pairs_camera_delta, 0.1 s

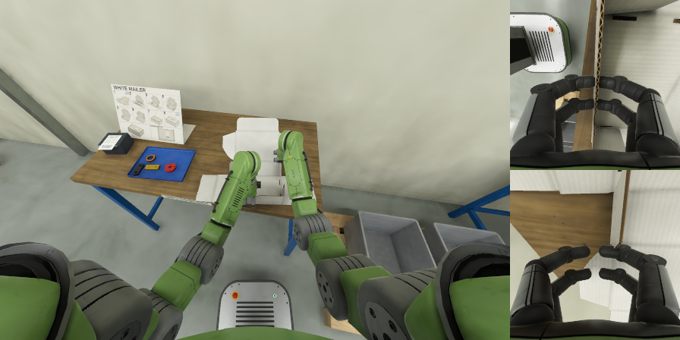R 156 -60 863, 10 16 98, -99 1 10, 10, tips 18 -13 131, 18 13 131, -18 13 130, -18 -13 130. L -24 131 764, 1 61 79, 1 -79 61, 0, tips 19 8 129, 18 -7 129, -18 -7 130, -18 8 129. Base. Head 0 52. Camera 729, 0 -62 -79

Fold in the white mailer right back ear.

R: position x=+0 y=+26 z=-18 rotation rx=-0.6 ry=+0.0 rz=-0.2 thumb thumb_x=+0 thumb_y=+0 thumb_z=+0 index index_x=+0 index_y=+0 index_z=-1 middle middle_x=+0 middle_y=+1 middle_z=+0 ring ring_x=+0 ring_y=+0 ring_z=+0 | L: position x=-1 y=+7 z=+6 rotation rx=-0.4 ry=-0.6 rz=-0.1 grip=+1 thumb thumb_x=-1 thumb_y=-15 thumb_z=-11 index index_x=+0 index_y=+23 index_z=-18 middle middle_x=+0 middle_y=+24 middle_z=-18 ring ring_x=+0 ring_y=-24 ring_z=-17 | base forward=+0 left=+0 turn_left=+0.0
